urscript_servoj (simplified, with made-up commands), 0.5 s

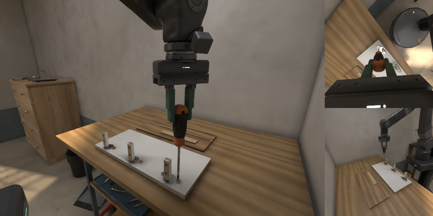R joints 4 25 93 0 62 107, 484 -98 1006, 0 0 -100, -93 36 0, 31. Torso joints 455. Base. Camera 248 -323 1120, 61 74 -28, 77 -64 -1
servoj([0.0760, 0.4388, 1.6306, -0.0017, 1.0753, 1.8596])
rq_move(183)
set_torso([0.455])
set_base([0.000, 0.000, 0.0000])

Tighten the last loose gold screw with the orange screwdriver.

servoj([0.0779, 0.4432, 1.6226, 0.0035, 1.0807, 0.6996])
rq_move(203)
